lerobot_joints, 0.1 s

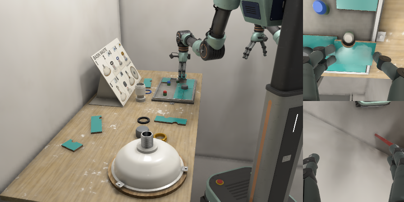R joints 6 0 109 0 -115 -90, 432 -237 153, 0 0 -100, 0 100 0, 126, tips 0 -75 146, 12 74 147, -12 74 147. L joints 14 -1 81 -1 -96 150, 494 231 61, -1 0 -100, 86 -51 -1, 68, tips 0 45 145, 12 -40 146, -12 -40 146. Torso joints 831. Base. Camera -942 918 643, 85 -29 -43, -32 -95 -1
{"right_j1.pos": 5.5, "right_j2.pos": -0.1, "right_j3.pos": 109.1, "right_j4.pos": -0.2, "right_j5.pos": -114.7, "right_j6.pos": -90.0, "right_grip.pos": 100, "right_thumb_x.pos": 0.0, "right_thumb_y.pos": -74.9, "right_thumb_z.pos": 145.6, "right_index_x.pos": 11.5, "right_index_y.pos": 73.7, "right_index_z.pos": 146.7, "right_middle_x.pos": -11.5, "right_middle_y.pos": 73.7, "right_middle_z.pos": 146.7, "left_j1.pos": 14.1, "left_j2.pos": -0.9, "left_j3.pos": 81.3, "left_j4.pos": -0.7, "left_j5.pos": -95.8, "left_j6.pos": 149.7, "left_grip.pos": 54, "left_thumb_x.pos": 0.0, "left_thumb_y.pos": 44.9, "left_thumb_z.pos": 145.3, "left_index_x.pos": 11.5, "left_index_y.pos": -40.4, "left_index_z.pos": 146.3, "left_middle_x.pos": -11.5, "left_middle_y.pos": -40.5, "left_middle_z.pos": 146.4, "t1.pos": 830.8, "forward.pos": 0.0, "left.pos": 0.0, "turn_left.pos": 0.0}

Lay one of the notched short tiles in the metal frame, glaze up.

{"right_j1.pos": 5.5, "right_j2.pos": -0.1, "right_j3.pos": 109.1, "right_j4.pos": -0.1, "right_j5.pos": -114.7, "right_j6.pos": -90.0, "right_grip.pos": 100, "right_thumb_x.pos": 0.0, "right_thumb_y.pos": -74.9, "right_thumb_z.pos": 145.6, "right_index_x.pos": 11.5, "right_index_y.pos": 73.6, "right_index_z.pos": 146.8, "right_middle_x.pos": -11.5, "right_middle_y.pos": 73.6, "right_middle_z.pos": 146.8, "left_j1.pos": 13.5, "left_j2.pos": -1.4, "left_j3.pos": 81.1, "left_j4.pos": -2.0, "left_j5.pos": -94.5, "left_j6.pos": 150.0, "left_grip.pos": 43, "left_thumb_x.pos": 0.0, "left_thumb_y.pos": 30.0, "left_thumb_z.pos": 144.1, "left_index_x.pos": 11.5, "left_index_y.pos": -28.5, "left_index_z.pos": 145.2, "left_middle_x.pos": -11.5, "left_middle_y.pos": -28.4, "left_middle_z.pos": 145.3, "t1.pos": 830.8, "forward.pos": 0.1, "left.pos": -0.1, "turn_left.pos": 0.0}
